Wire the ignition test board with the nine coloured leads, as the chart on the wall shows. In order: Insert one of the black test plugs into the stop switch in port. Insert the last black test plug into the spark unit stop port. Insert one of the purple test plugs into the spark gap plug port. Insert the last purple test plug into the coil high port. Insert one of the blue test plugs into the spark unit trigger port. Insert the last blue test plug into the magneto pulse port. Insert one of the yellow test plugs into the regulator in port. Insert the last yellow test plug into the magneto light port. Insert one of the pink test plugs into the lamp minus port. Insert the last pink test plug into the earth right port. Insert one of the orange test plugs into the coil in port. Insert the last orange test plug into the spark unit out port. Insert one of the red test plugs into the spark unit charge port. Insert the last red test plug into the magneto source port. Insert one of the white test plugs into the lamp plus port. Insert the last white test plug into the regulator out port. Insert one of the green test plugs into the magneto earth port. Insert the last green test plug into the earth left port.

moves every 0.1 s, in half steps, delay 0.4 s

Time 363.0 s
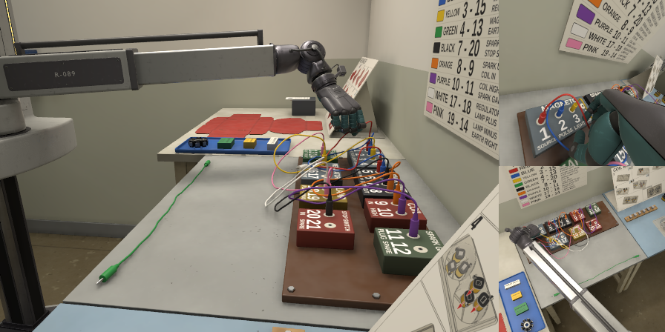C517 R561550486515599507544500410005t517531604i518565605m506536587r491531578l482532571e513505501

R434488418495514513500
R443496429494512511500
R455506441496510511500
R474522463
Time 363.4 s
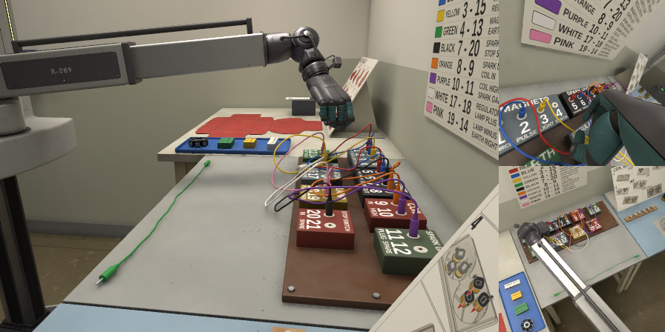C517 R549545471508600504537500407005t517531604i518565605m506536587r491531578l482532571e508498492

R490530483499502503500
R497520493
hold
hold
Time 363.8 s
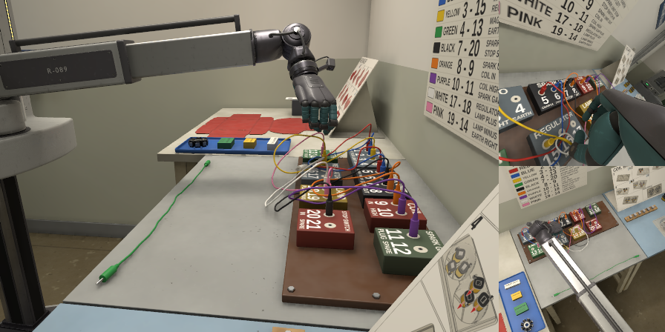C517 R538545457501600500529500404005t517531604i518565605m506536587r491531578l482532571e501497481

R500520500
R500538500
R501548497
R501546497501500502500
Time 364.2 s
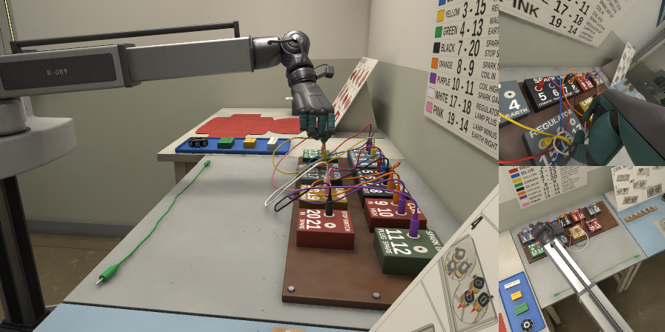C517 R537548456500600500529500404005t517531604i518565605m506536587r491531578l482532571e500501480

R501538497
R501526497t501500500
R499516498
hold
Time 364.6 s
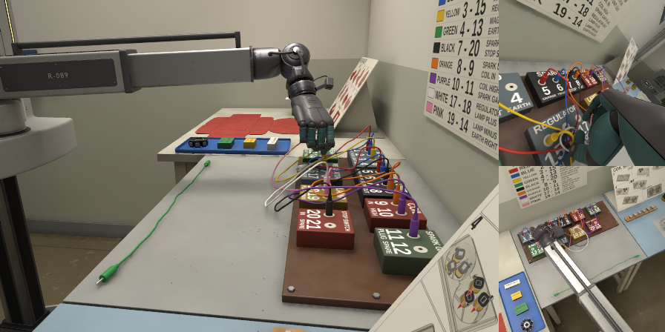C517 R537556456500600500529500404005t517531604i518565605m506536587r491531578l482532571e500507480

hold
Rt500502500i500499500
Rt500505500i501496500
hold
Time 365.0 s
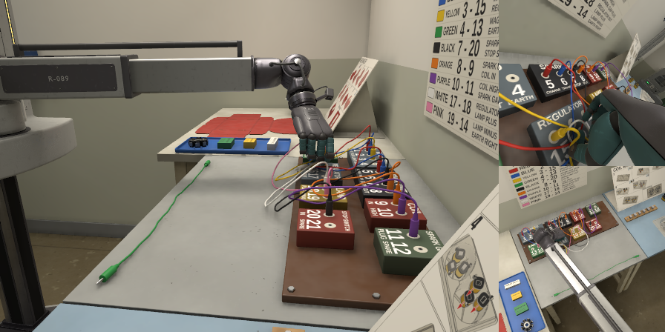C517 R537561456499600500529500404005t518531604i518565605m506536587r491531578l482532571e501512480

Ri501495499
Ri501495499
Rt499501500i500495499
Rt500502500i500495499
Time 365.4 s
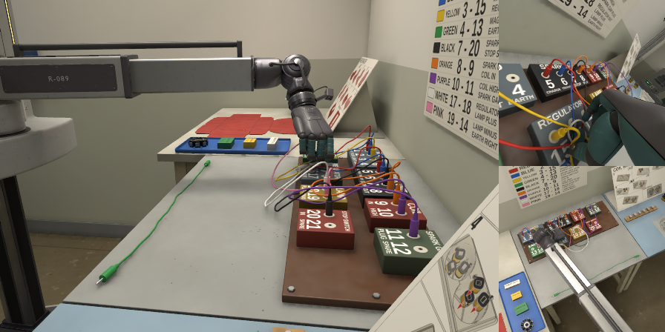C517 R537561456499600500529500404001t518534604i519563605m506536587r491531578l482532571e501512480

Rt500503500i500495499
Rt500503500i501495499
Rt500504500i501495499
Ri501496498
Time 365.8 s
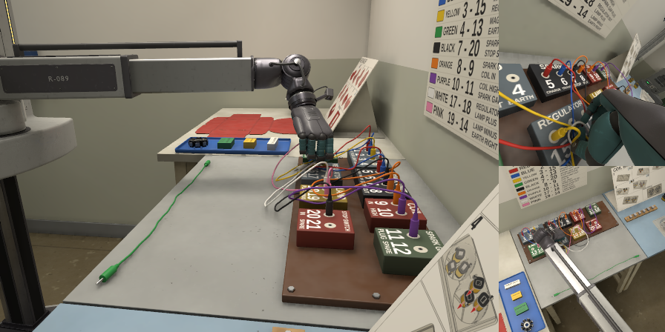C517 R537561456499600500529500404000t517536604i519557604m506536587r491531578l482532571e501512480

Rt500504500
Rt500502498
Rt501506495i502492494m500499497r500499496l501500497
Rt501510492i502489491m500498496l502499496
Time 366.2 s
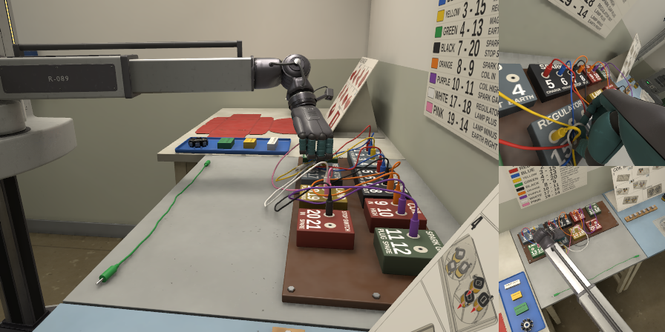C517 R537561456499600500529500404000t517539605i520553604m506536587r491531578l482532571e501512480

Rt501511493i503489491m500498496r500499496
R501496497m500498496r500499496l502499496
R500476496m500498496r500499496l501499496
R500454496m500499496r500499496l501499496
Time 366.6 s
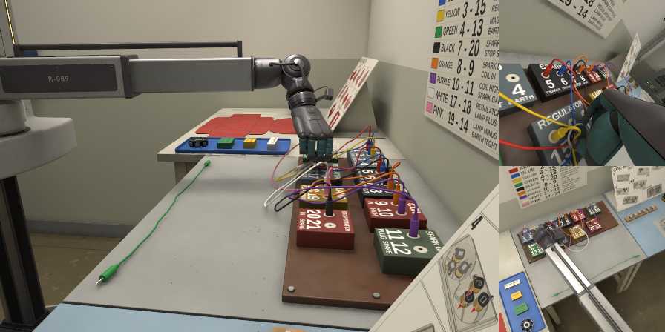C517 R537561456499600500529500404000t518539604i520552603m506535585r491531577l482532569e501512480

R499432494m501499496r500499496l501499496
R497416493m501499496r500499496l501500497
R492410486m500499496r500499496
R485410481m500499496r500499496l500501498
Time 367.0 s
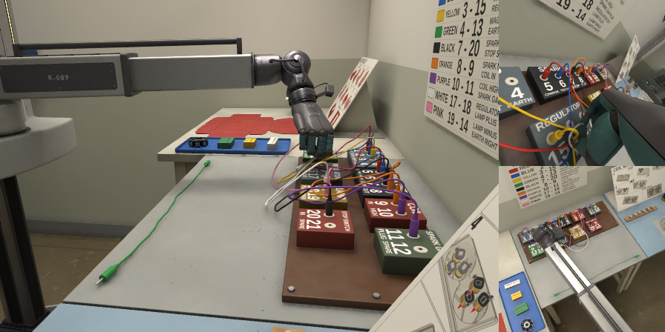C517 R537558456499600500529500404000t518540603i520551602m506533580r492530573l483530563e501510479

R482420480498500501500m500500496r500500496
R483432482r500500496l500501499
R486446484m500500497l500501499
R490460487m500500497r500500497
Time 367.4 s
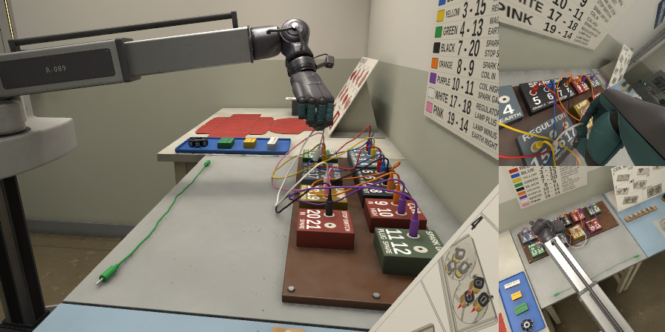C517 R536540454499600500529500404000t518540603i520551602m507532575r492528569l484530559e500496478

R494480492
R498494496m500501499r500501498
hold
hold
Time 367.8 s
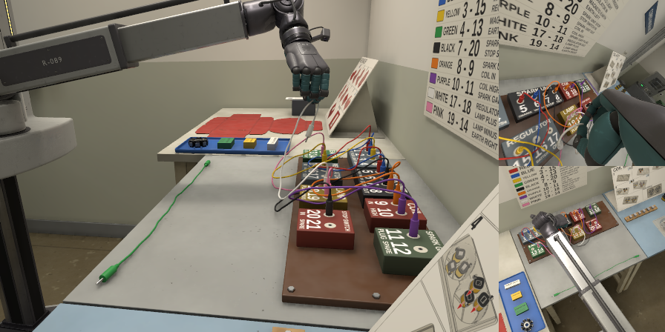C517 R532526450499600499529500404000t518540603i520551602m507532571r492528565l483531557e496483475

hold
hold
hold
hold
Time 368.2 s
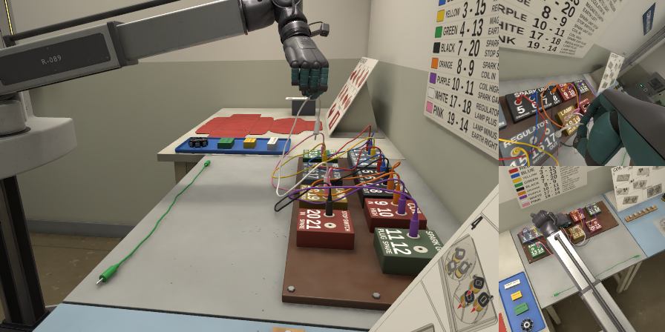C517 R532524450499600499529500404000t518540603i520551602m507533570r492529564l483531557e496480475

hold
hold
hold
hold
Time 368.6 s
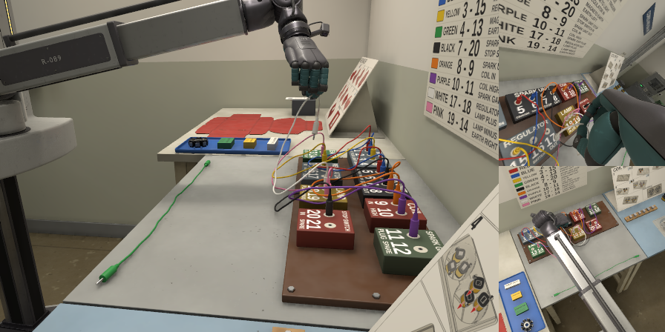C517 R532524450499600499529500404000t518540603i520551602m507533570r492529564l483531557e496480475

hold
hold
hold
hold
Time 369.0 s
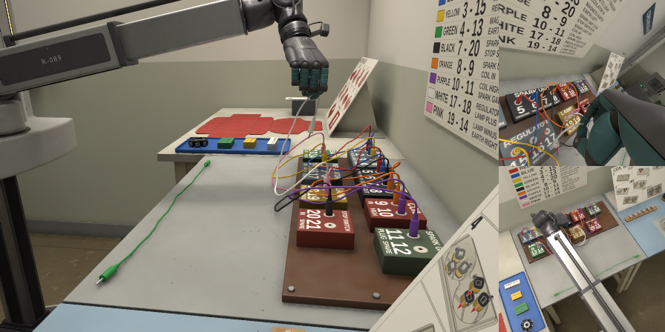C517 R532524450499600499529500404000t518540603i520551602m507533570r492529564l483531557e496480475

hold
hold
hold
hold
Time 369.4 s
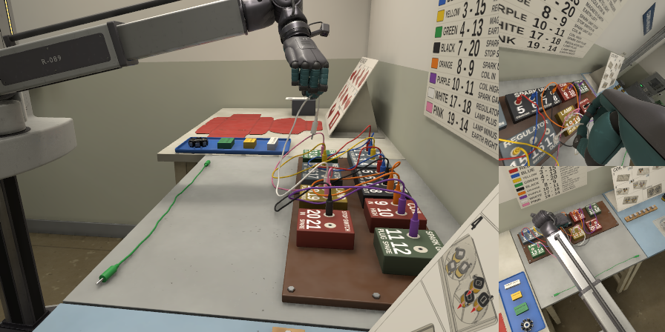C517 R532524450499600499529500404000t518540603i520551602m507533570r492529564l483531557e496480475

hold
hold
hold
hold
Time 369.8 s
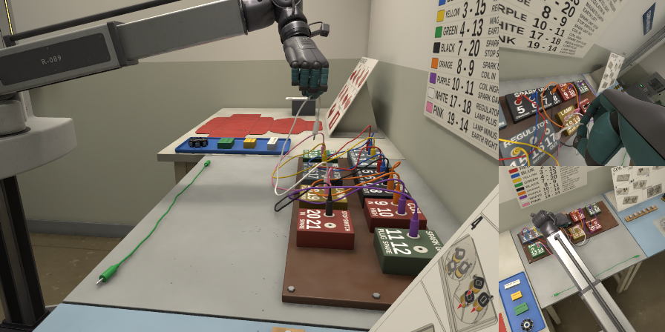C517 R532524450499600499529500404000t518540603i520551602m507533570r492529564l483531557e496480475

hold
hold
hold
hold
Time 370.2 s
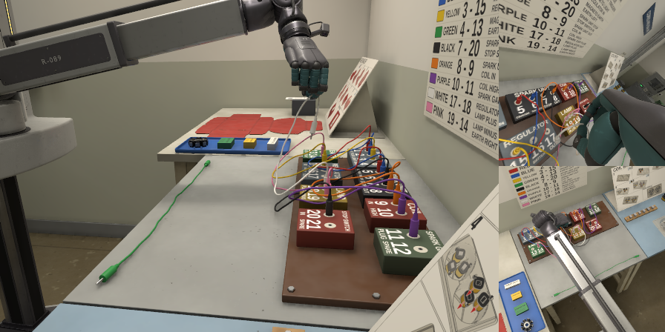C517 R532524450499600499529500404000t518540603i520551602m507533570r492529564l483531557e496480475

hold
hold
hold
hold
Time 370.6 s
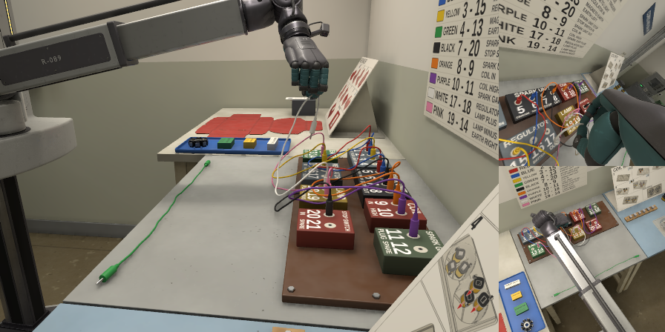C517 R532524450499600499529500404000t518540603i520551602m507533570r492529564l483531557e496480475

hold
hold
hold
hold
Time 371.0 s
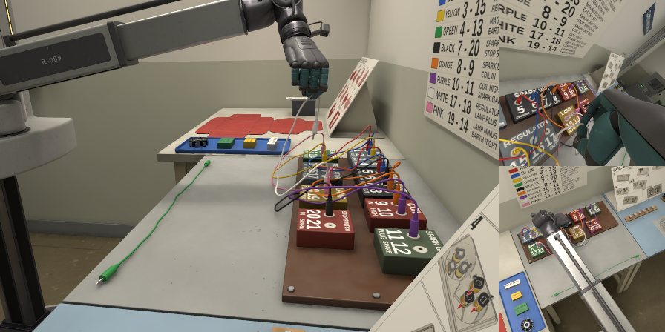C517 R532524450499600499529500404000t518540603i520551602m507533570r492529564l483531557e496480475

hold
hold
hold
hold
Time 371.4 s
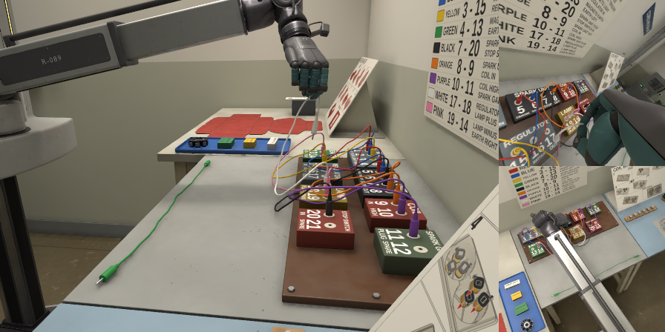C517 R532524450499600499529500404000t518540603i520551602m507533570r492529564l483531557e496480475

hold
hold
hold
hold
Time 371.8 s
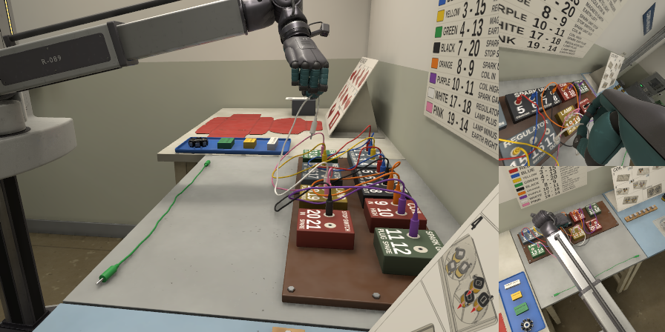C517 R532524450499600499529500404000t518540603i520551602m507533570r492529564l483531557e496480475

hold
hold
hold
hold
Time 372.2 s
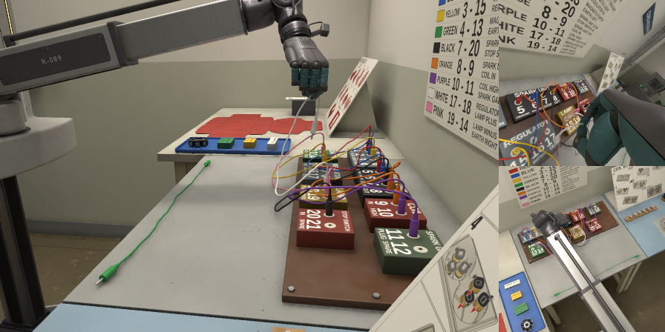C517 R532524450499600499529500404000t518540603i520551602m507533570r492529564l483531557e496480475

R492502486500490500500
R482504475500480500500
R473506466502474499500
R468508460502468499500
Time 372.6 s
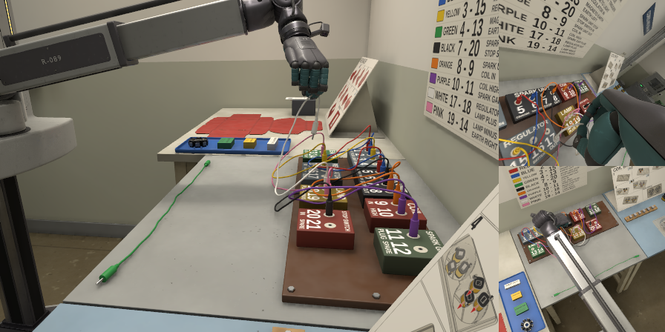C517 R532524450499600499529500404000t518540603i520551602m507533570r492529564l483531557e496480475

R466508454500464500500
R465508452500462500500
R465508452500462500500
R464510450499462498500
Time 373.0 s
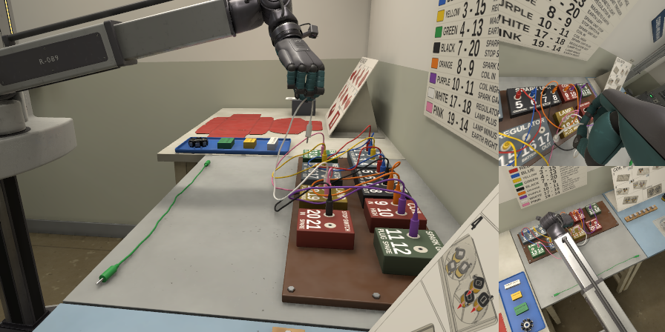C517 R527526444499600500543500410000t518541603i520551602m507533570r492529564l483531557e489481469

R464510450502462499500
R465510452502462499500
R465508452500462500500
R465508452500462500500
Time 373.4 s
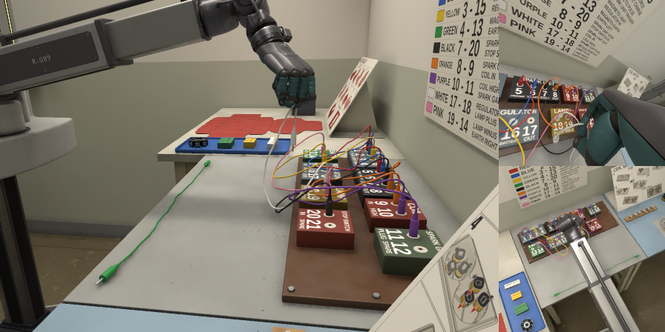C517 R520528434499600499567500426000t518541603i520551602m507533570r492529564l483531557e476483457

R465508452500462500500
R465510452500462500500
R465510452502462499500
R465510452502462499500
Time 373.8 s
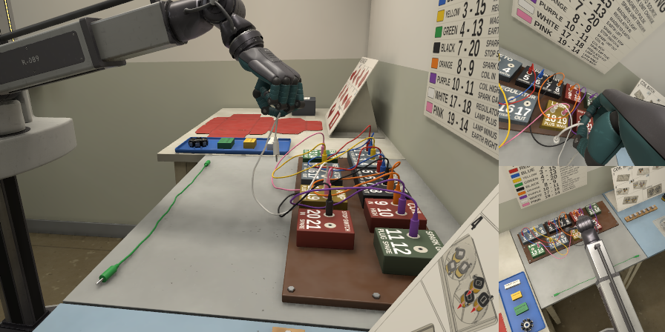C517 R512530424499600499586500449000t518541603i520551602m507533570r492529564l483531557e464485443

R465510452500462500500
R466510454501462502500
R466510454501462502500
R466510454500462500500
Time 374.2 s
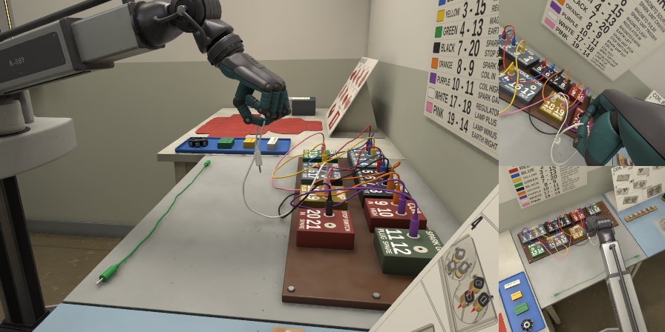C517 R505532414500600500597500476000t518541603i520551602m507533570r492529564l483531557e455487428

R464510455500462500500
R464510455501462502500
R466510454501462502500
R467510456501462502500
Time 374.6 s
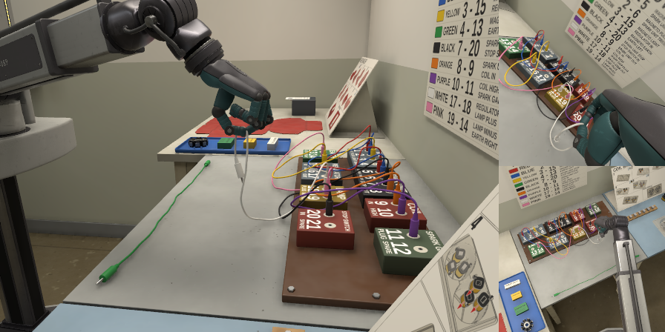C517 R497534404500600500600500505000t518541602i520551602m507533570r492529564l483531557e449489413

R467512456501462502500
R467512456500462500500
R477508469500474500500
R492502486501490502500
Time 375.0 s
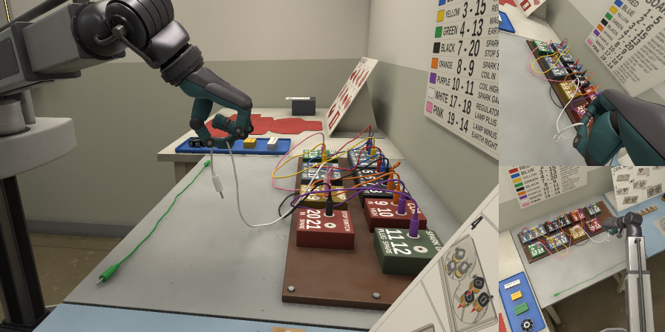C517 R490536395500600500595500530000t518541602i520551602m507533570r492529564l483531557e445490398

hold
hold
hold
hold
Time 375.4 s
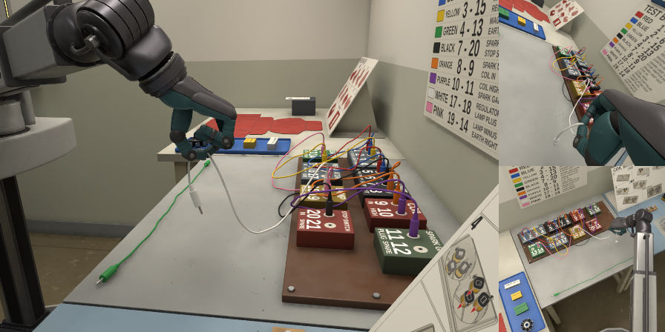C517 R483538386500600500584500554000t518541602i520551602m507533570r492529564l483531557e443492385

hold
R501500502
hold
R503500501
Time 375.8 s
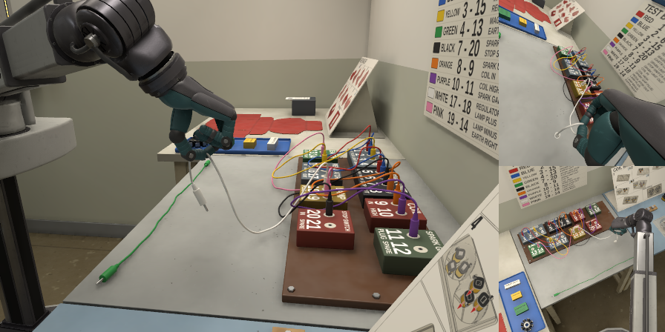C517 R483538386499600500584501554000t518541602i520551602m507533570r492529564l483531557e443492384

hold
hold
hold
hold
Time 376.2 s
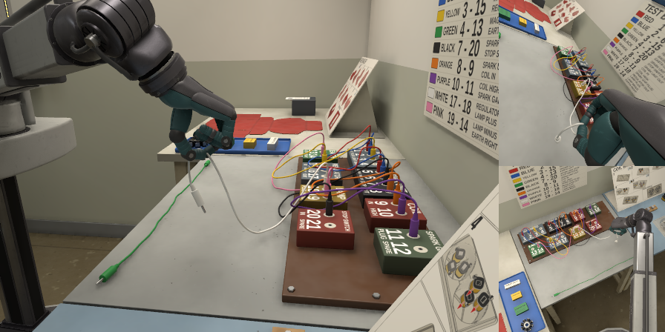C517 R483538387499600500584501554000t518541602i520551602m507533570r492529564l483531557e443492384

hold
hold
hold
hold
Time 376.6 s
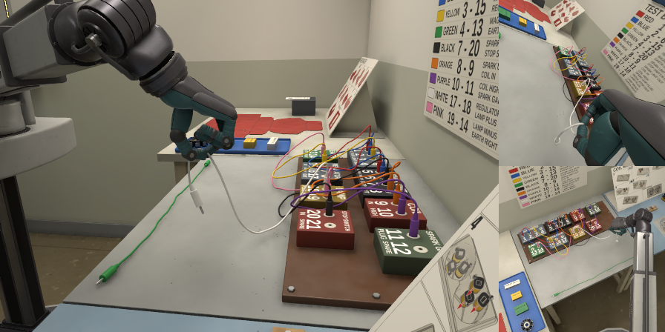C517 R483538387499600500584501554000t518541602i520551602m507533570r492529564l483531557e443492385

hold
hold
hold
hold
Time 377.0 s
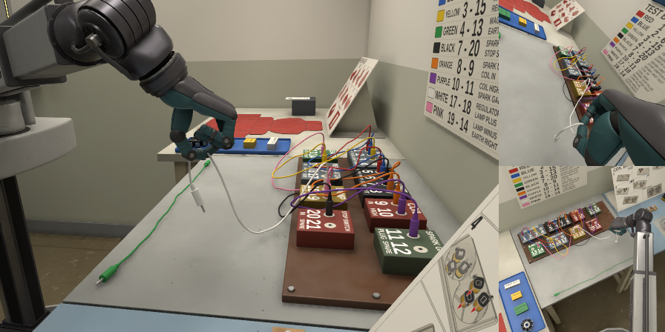C517 R483538387499600500584501554000t518541602i520551602m507533570r492529564l483531557e443492385

hold
hold
hold
hold
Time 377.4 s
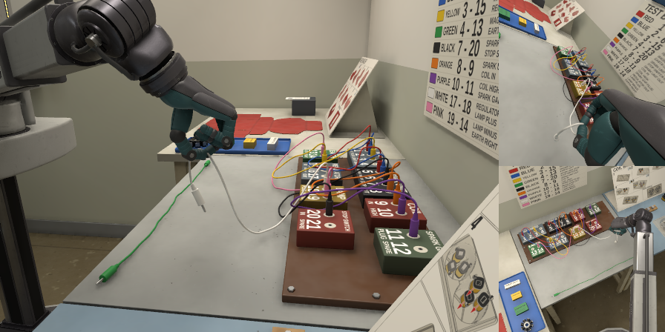C517 R483538387499600500584501554000t518541602i520551602m507533570r492529564l483531557e443492385

R488520483500504500500
R473540466500508500500
R467554456500512500500
R467560456498512501500
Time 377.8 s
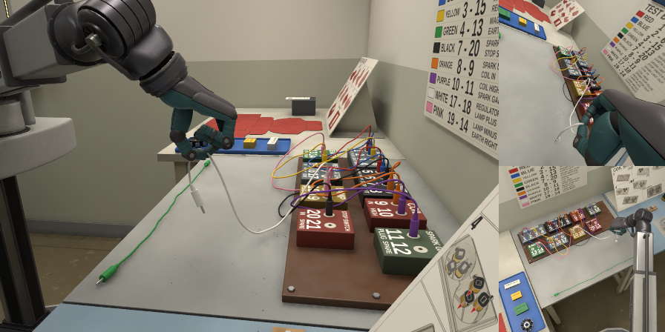C517 R483538387499600500584501554000t518541602i520551602m507533570r492529564l483531557e443492385

R476558467498508501500
R488552483498506501500
R506538513
R520522535
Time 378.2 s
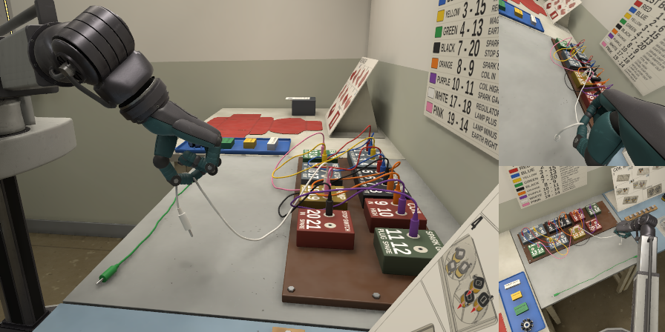C517 R478547379500600500588500548000t518541602i520551602m507533570r492529564l483531557e438498380

R532526547
R539536546
R539546546
R534552540
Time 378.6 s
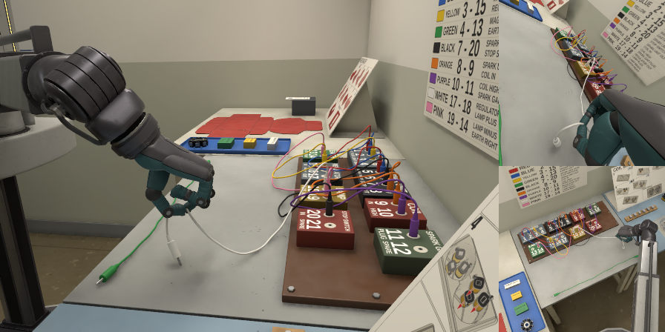C517 R476557378499600499589501545000t518541602i520551602m507533570r492529564l483531557e435507379

R527546530
R521536521
R509520511
hold
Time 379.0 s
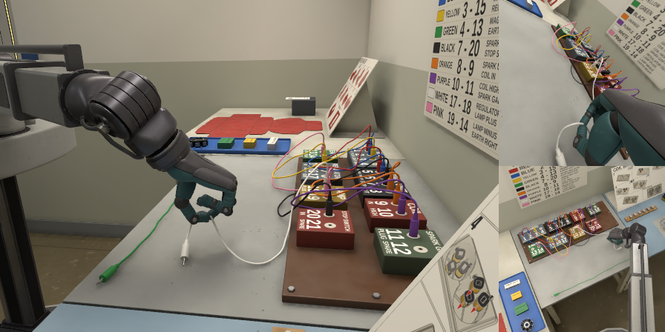C517 R484565388499600499589502545000t518541602i520551602m507533570r492529564l483531557e441514388

hold
hold
R502500499
hold
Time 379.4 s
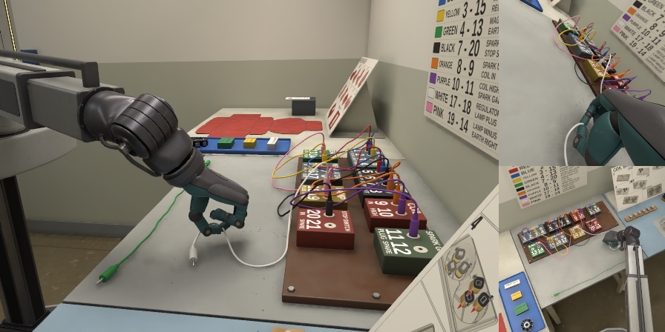C517 R487572392499600499589501545000t518541602i520551602m507533570r492529564l483531557e444520392

hold
hold
hold
hold
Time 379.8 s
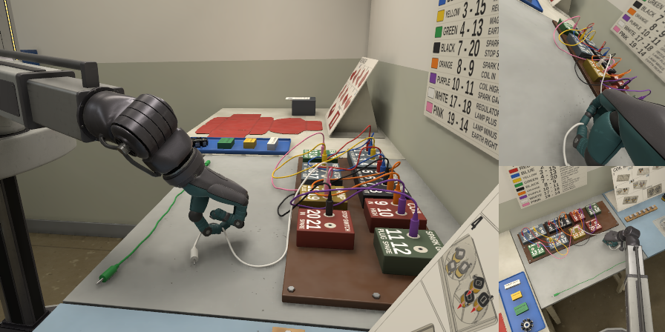C517 R487572392499600499589501545000t518541602i520551602m507533570r492529564l483531557e444520392

hold
hold
hold
hold
hold
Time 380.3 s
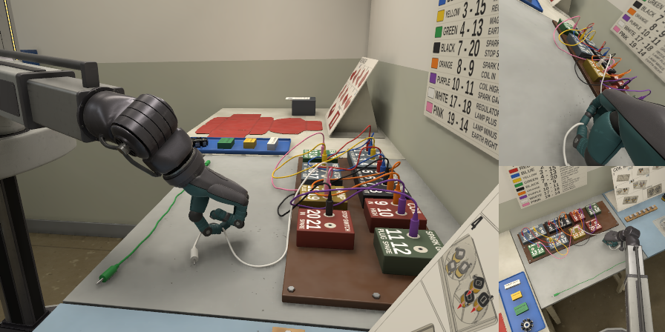C517 R487572392499600499589501545000t518541602i520551602m507533570r492529564l483531557e444520392

hold
hold
hold
hold
